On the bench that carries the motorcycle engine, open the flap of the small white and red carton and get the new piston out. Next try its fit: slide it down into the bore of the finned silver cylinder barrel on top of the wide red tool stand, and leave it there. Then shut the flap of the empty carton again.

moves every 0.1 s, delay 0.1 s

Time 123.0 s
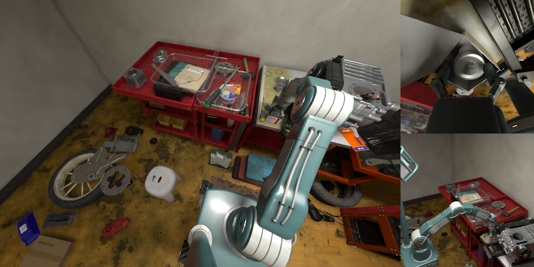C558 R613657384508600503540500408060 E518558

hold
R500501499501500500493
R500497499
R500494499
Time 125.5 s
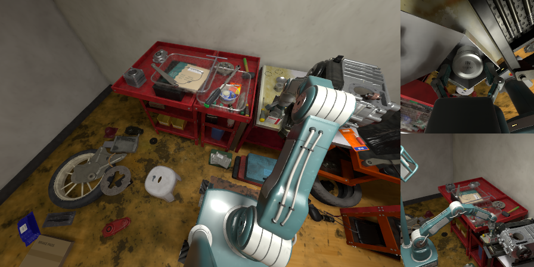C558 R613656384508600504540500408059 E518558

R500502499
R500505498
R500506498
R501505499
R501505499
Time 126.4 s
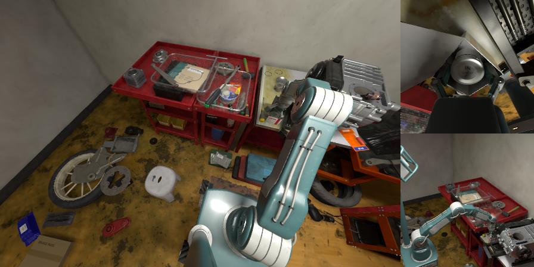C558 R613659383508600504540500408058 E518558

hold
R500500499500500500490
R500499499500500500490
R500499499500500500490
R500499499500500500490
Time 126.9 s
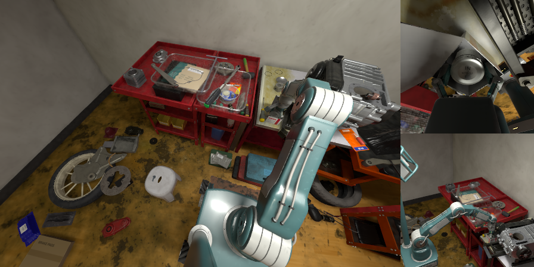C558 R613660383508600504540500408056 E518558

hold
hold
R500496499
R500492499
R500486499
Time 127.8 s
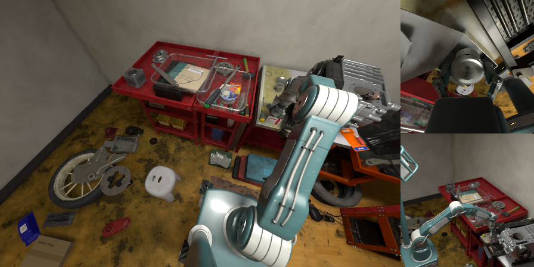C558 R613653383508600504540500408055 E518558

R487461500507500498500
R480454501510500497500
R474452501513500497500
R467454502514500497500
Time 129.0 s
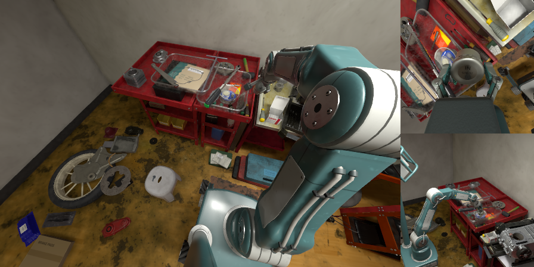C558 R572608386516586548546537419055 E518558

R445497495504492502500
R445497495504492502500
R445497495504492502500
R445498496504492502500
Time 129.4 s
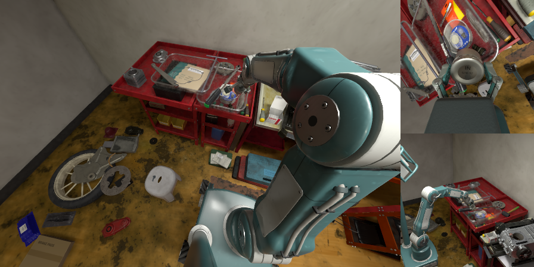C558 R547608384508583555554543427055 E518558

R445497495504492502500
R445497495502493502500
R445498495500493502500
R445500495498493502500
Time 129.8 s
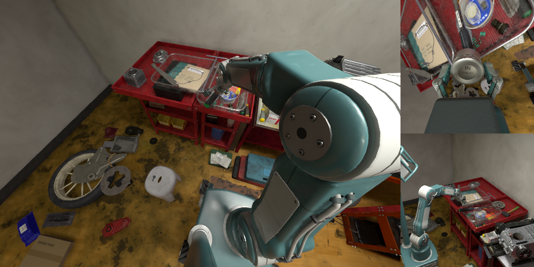C558 R523607383500581559560547436055 E518558

R445500495496494502500
R445500495495495502500
R445500495496495501500
R445499495496494501500
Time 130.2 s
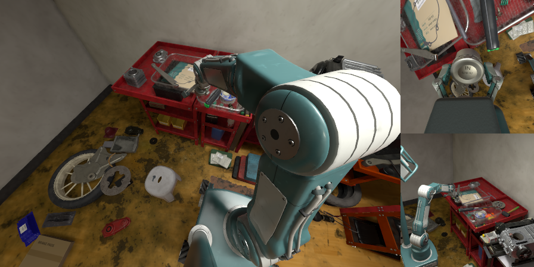C558 R499608381493583555565546439055 E518558

R446499495496494502500
R447499495496494502500
R449498495496495501500
R459497495496496501500
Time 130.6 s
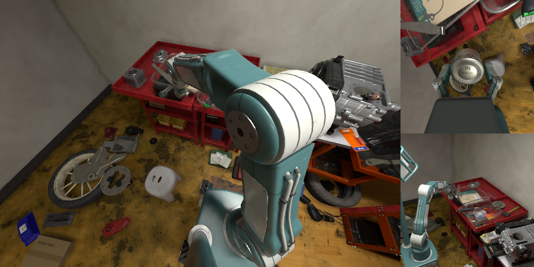C558 R475608379487586549569543442055 E518558

R473498497498497501500
R488498498
R497498498
hold
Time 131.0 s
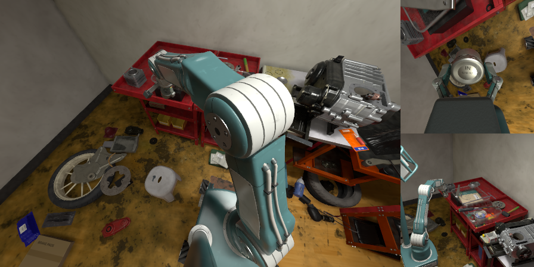C558 R462609378485588545572541443055 E518558

hold
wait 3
R502497499
hold
R501498499
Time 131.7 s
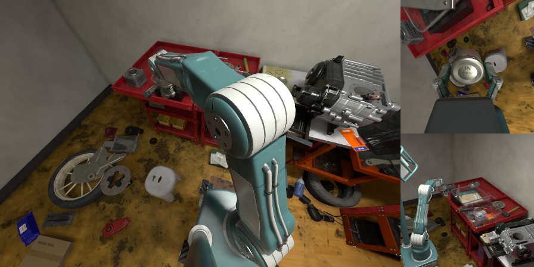C558 R462608378485588545571541444055 E518558

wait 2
B501503498
B502512493
B504525486
B507538478
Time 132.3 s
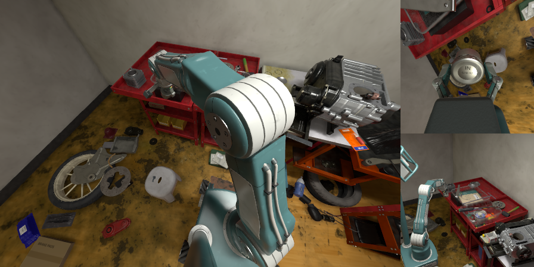C558 R462608379484588545571542443055 E518558

B510549472
B512556468
B512560465
B513560464
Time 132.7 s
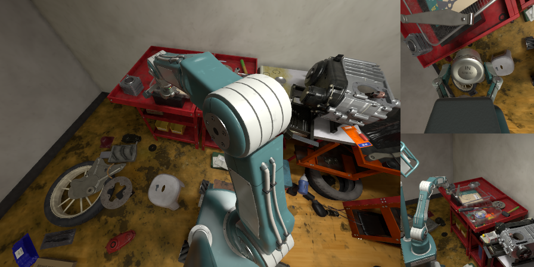C558 R454608379485588545571542443055 E518558

B513558464
B512554467
B509547471
B507538477
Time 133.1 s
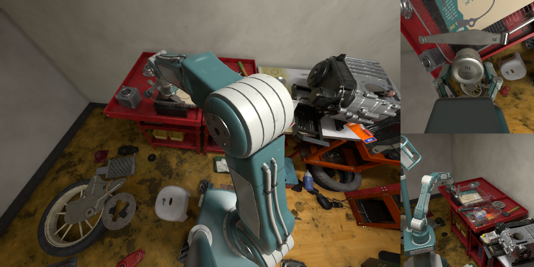C558 R457613380485588545571541442055 E518558

B505527483
B503514491
B502507499
B503512507
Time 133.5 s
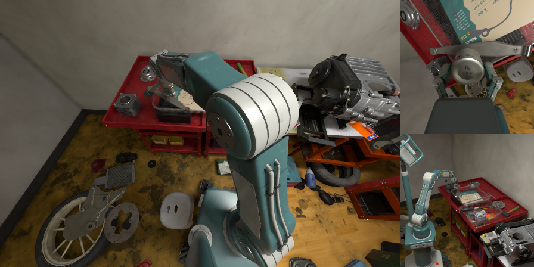C558 R463606376485588545571541443055 E518558

B506527514
B508543520
B511554525
B512560528
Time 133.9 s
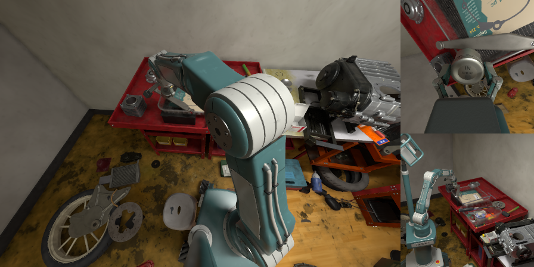C558 R456607379483588545572542444055 E518558

B512559529
B511554528
B510547525
B508537520
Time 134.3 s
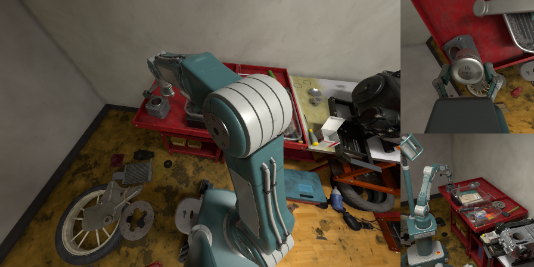C559 R452607378484588545572541444055 E518558

B505525514
B502512507
hold
hold
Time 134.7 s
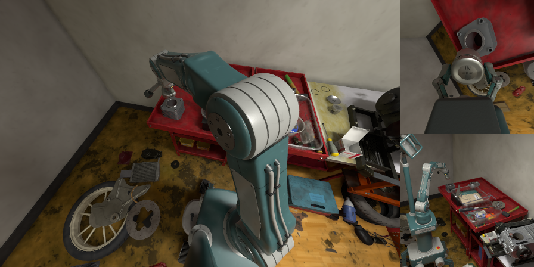C558 R461609376485588545571541443055 E518558

hold
hold
hold
R498503502498500498500 B500500500
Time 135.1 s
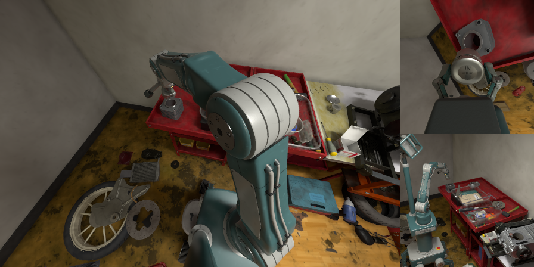C558 R462611375485588545571542443055 E518558

R498506506497501496500
R498512511494501493500
R496517515491501490500
R495521517490501488500
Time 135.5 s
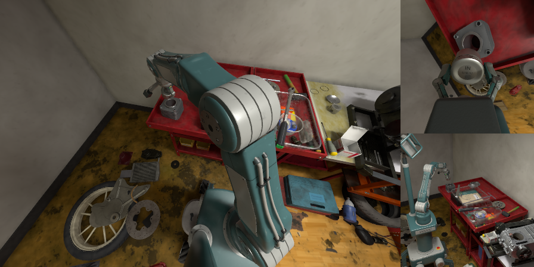C558 R461614378491591540573534440055 E518558

R494521518491502487500
R495521516491502488500
R497520513492501490500
R499517507494500492500
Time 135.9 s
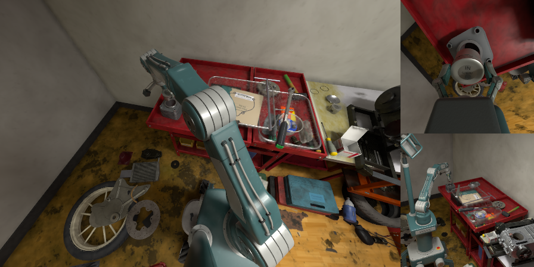C558 R458624386509596526575511435055 E518558

R500515502495501494500
R500510500497501497500
R500505499499500498500
R501501498
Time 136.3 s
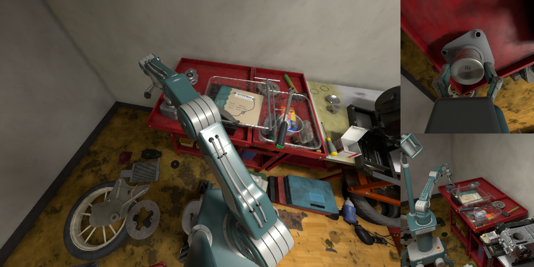C558 R458632389518597518575498434055 E518558

hold
R501498499500500500500
hold
hold
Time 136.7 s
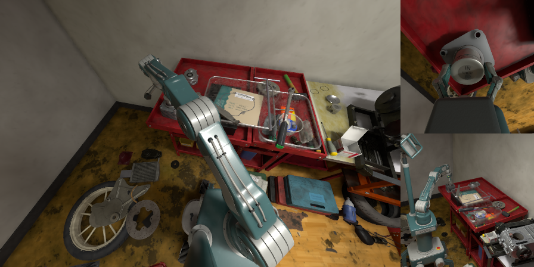C558 R458632389519597518575497434055 E518558

hold
R501500498
R502502497
R502502497500500501500
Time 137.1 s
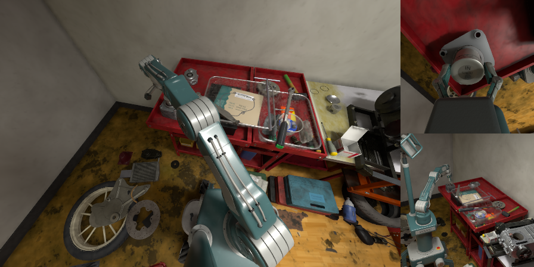C558 R458633388519597518575497434055 E518558

R501502496
R499501496
R498499496
R498499497
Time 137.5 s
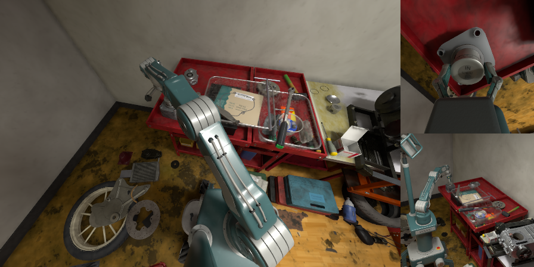C558 R458635388518597518575498434055 E518558

R499499497499500501500
R500499498498500502500
R501499499497500504500
R501499499497500505500
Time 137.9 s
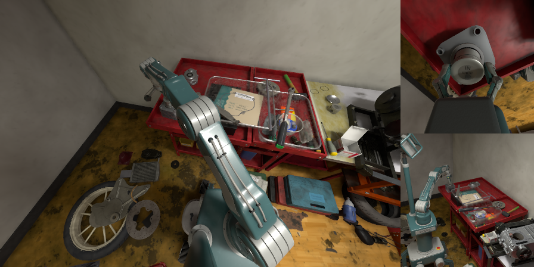C558 R457635387516597516575498434055 E518558

R502499499497500504500
R502499499497500504500
R502500500497500504500
R502500500497500504500
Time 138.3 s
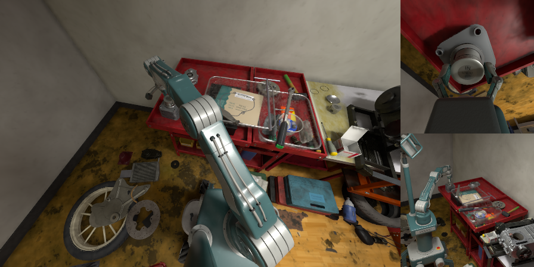C558 R457636387510599511575500434055 E518558

R502501500497500503500
R503501500498500503500
R502502499499500502500
R502503499
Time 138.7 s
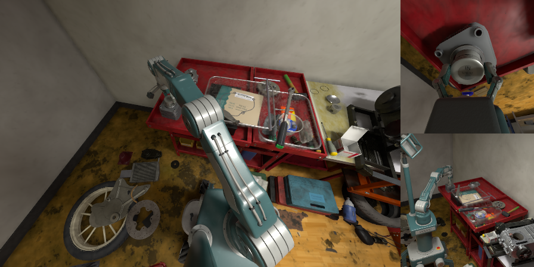C558 R458637388505600507575501434055 E518558

R501504499
R501504499
R501504499
R502504499
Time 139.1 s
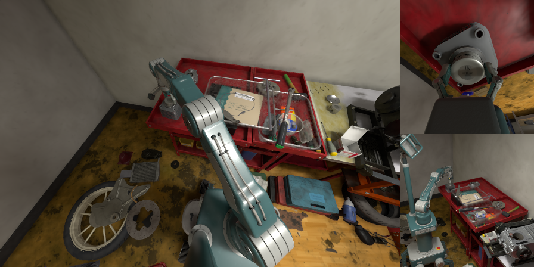C558 R458640388505600507575501434055 E518558

R502504499
hold
hold
hold
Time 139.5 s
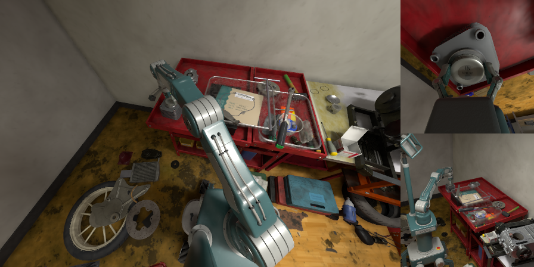C558 R458642388505600507575501434055 E518558

R500498499500500500510
R500498499500500500508
hold
R501498498
hold
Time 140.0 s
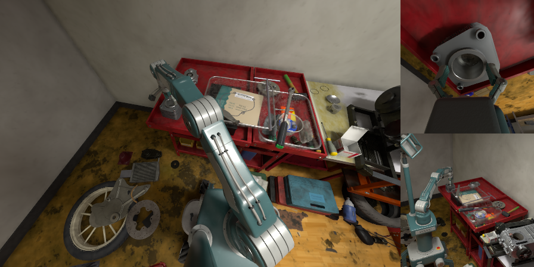C558 R458641388505600507575500434064 E518558

hold
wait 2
R501493498
R501486498
R504476498501501500500
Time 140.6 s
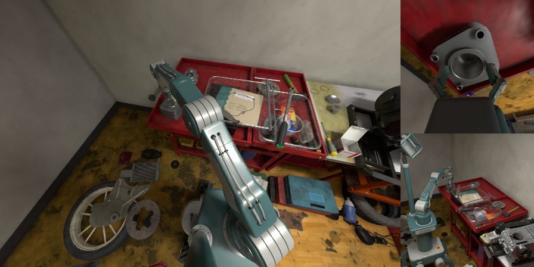C558 R458641388505600507575500434064 E518558

R509468497502501500500
R519463495504503500500
R529463492506505500464
R537465491507506500500
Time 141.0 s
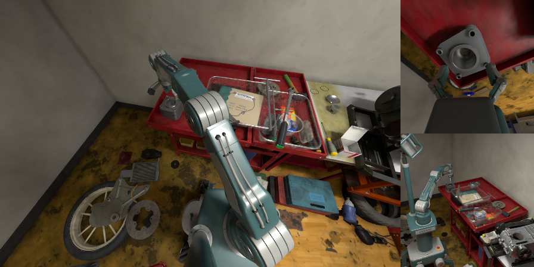C558 R462629387505599510574503432064 E518558

R543469490508507499500
R547478489509507499500
R550487488509507499500
R552493488508507499500
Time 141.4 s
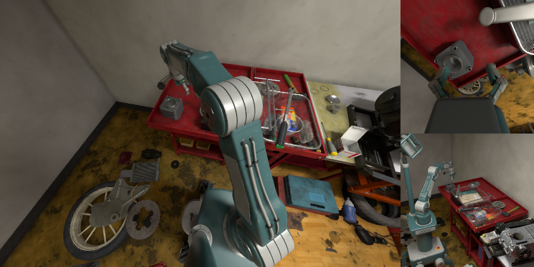C558 R480617383507597521567511426064 E518558

R554495487508507500500
R554497487509507500500
R553497487509507499500
R553496488508507499500
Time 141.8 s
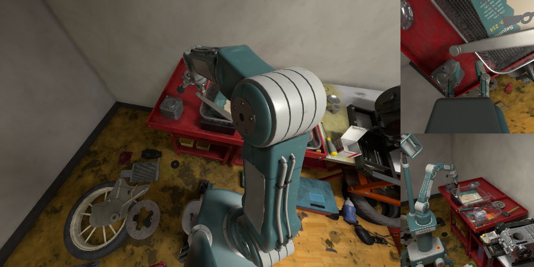C558 R503615378510594533559521422027 E518558

R554496488508507499500
R554497487508507499500
R554497487508507499500
R554497487508507499500
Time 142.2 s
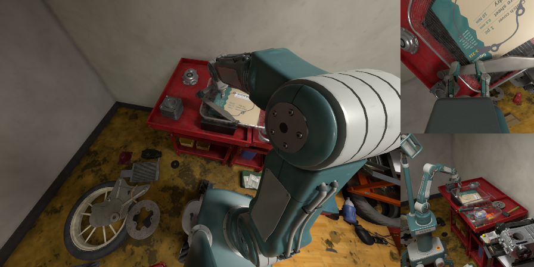C558 R526614373515589543551530419028 E518558

R554497487506507499500
R554498487502508499500
R554499487499509498500
R554500486497510498500
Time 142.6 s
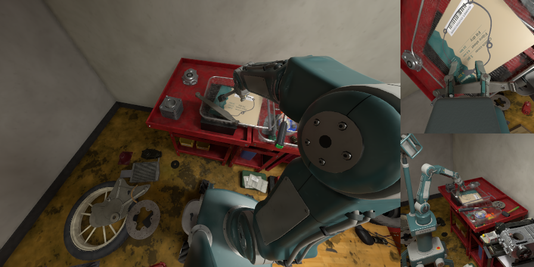C558 R550614368521585548542536417028 E518558

R554500486496510498500
R554500487495510498500
R554500487495510498500
R554500486495510498500
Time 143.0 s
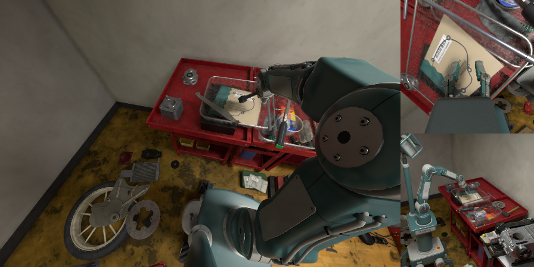C558 R573615363530587539530531410028 E518558

R554500486495511498500
R554499487495511498500
R555500486494510498500
R554500486495510497500
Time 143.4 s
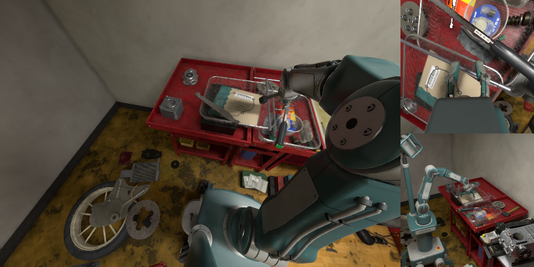C558 R597615357537589528516523404028 E518558

R554500486495510497500
R553499487495510498500
R554500487495510498500
R554500486495510498500
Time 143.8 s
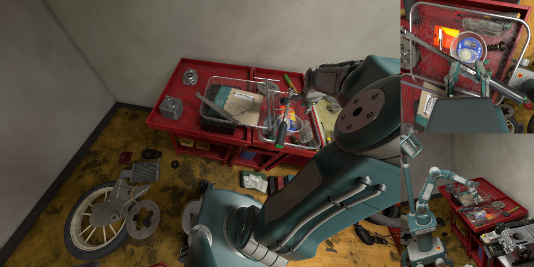C558 R620616351543589515502515401028 E518558

R554500486495510498500
R552502487495510498500
R550506488495509498500
R544513490496508498500
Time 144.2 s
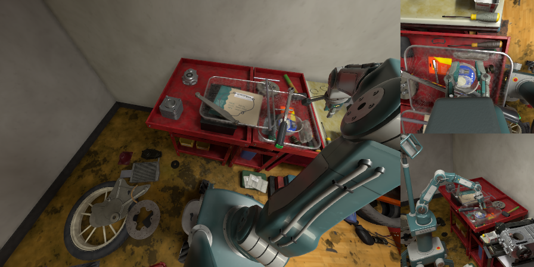C558 R643614347546589501488508401028 E518558

R540521492497507498500
R536527494498506498500
R534530494498505499500
R532529494498504499500
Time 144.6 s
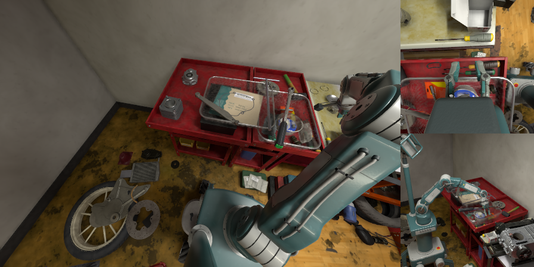C558 R661623343547588492477503403028 E518558

R529527495498504499500
R521520497498503499500
R514513497499502499500
R506505498
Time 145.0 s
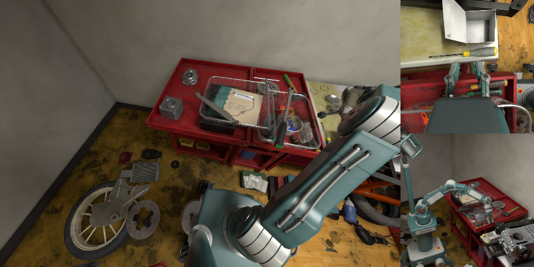C558 R673635341547587486472500404028 E518558

hold
R499498500
hold
R501500501
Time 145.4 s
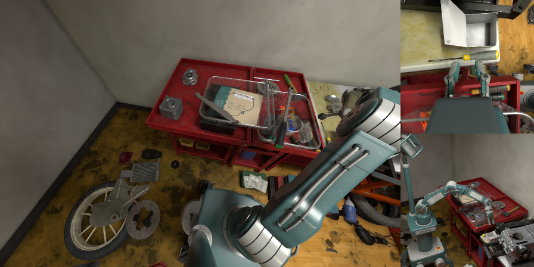C558 R675637341548587486471500404028 E518558

R511510508499500502500
R522520513497500504500
R525521505498500504500
R521515495500500502500
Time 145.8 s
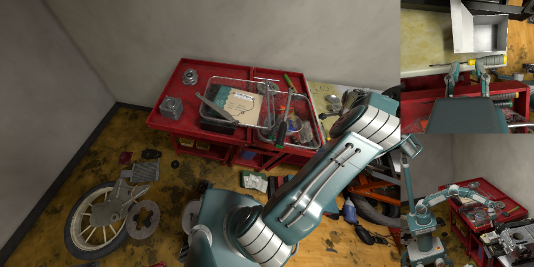C558 R682643345544588483471496404028 E518558

R515509491501500502500
R508505493501500502480
R502499491501500503500
R498496489503500503500
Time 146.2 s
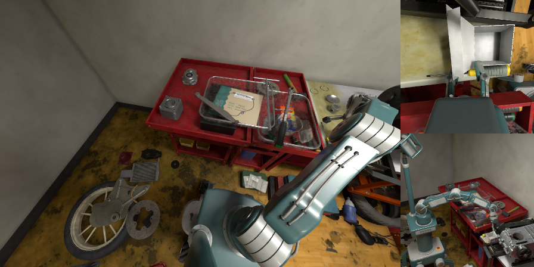C558 R687647342541590484471496404021 E518558

R497495490509500500500
R497497492514500497500
R497498493517500496500
R497499494517500495500
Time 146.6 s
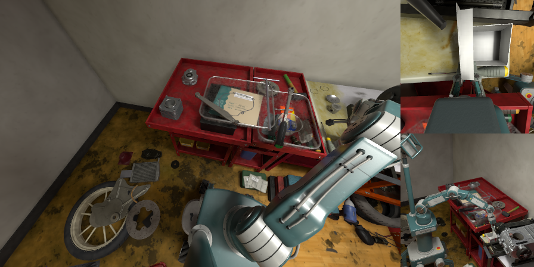C558 R687647338542591497471511405005 E518558

R497498494517500495500
R497499495518499495500
R497500495518499495497
R498500495516500496500
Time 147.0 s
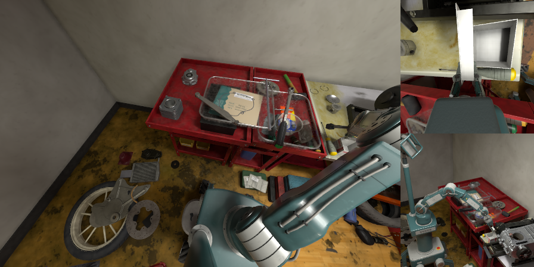C558 R686647336548585521473537411005 E518558

R499498497510500497500
R499498498503500499508
hold
hold
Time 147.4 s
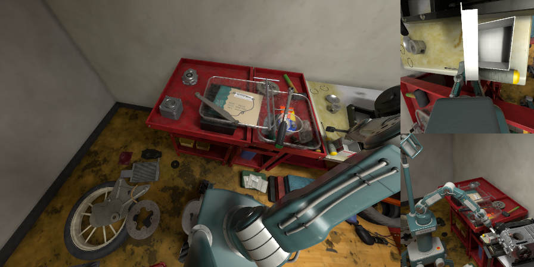C558 R686647335551580531474548416007 E518558

hold
R497497499
R486490500
R477484501
